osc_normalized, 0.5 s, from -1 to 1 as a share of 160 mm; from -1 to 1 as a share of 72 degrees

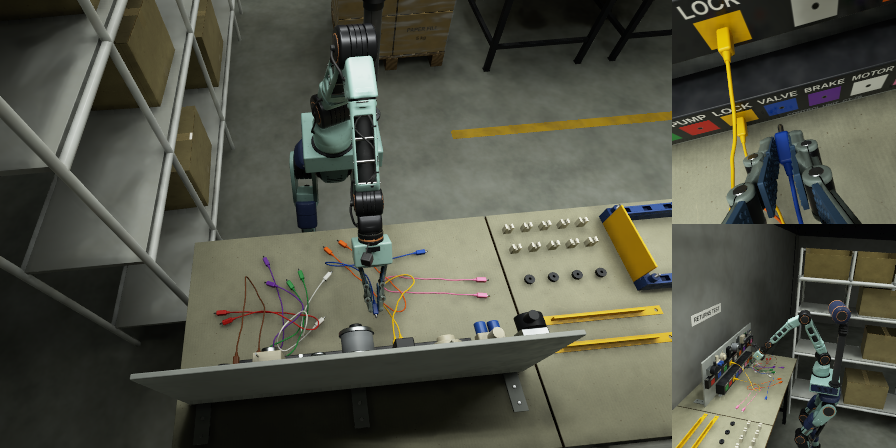R 624 63 156, 62 1 -78, 2 -100 0, 13. Base. Camera 993 -42 1164, -53 2 -85, 9 100 -3

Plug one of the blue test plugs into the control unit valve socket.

[0.162, 0.007, -0.067, 0.003, 0.003, -0.005, 1.00, 0.000, 0.000, 0.000]
